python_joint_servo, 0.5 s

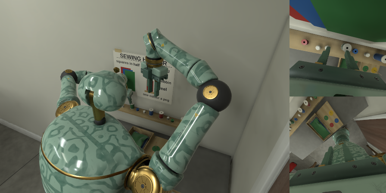R joints 146 14 -88 89 -88 130 -137, 316 -18 1354, 0 0 -100, -13 -99 0, 30. L joints 115 67 -115 109 101 -84 87, 504 377 1033, 32 11 -94, 31 -95 0, 47. Torso joints 358. Base. Camera -196 -446 1749, 62 58 -53, 68 -73 1
right.servo_j([2.544, 0.242, -1.529, 1.546, -1.532, 2.264, -2.398])
right.gripper.move(0.030)
left.servo_j([2.012, 1.162, -2.012, 1.907, 1.764, -1.466, 1.521])
left.gripper.move(0.047)
torso.move(0.358)
base.move(0.000, 0.000, 0.000)

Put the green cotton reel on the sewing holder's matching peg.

right.servo_j([2.543, 0.242, -1.528, 1.547, -1.532, 2.262, -2.396])
left.servo_j([2.031, 1.114, -2.006, 1.933, 1.791, -1.510, 1.603])
left.gripper.move(0.050)
base.move(0.000, 0.000, 0.001)
